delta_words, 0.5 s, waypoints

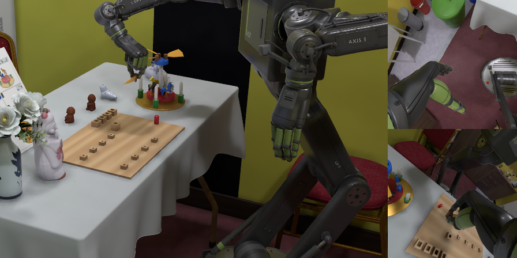R -153 724 2047, -1 100 -2, 95 0 -33, 0, tips 15 36 124, 17 57 125, 7 45 63, -10 43 56, -22 42 50. L 263 606 1357, 38 82 42, 54 -57 62, 96, tips 15 12 123, 21 -106 124, 4 -106 125, -13 -107 122, -28 -104 102. Base. Camera 1635, 2 41 91, 100 -6 0

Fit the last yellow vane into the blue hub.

R right 51 up 19 away 84 ccw 33t501510496i501490496m500500500r500500500l501499501 L tipaway 0 B500500500
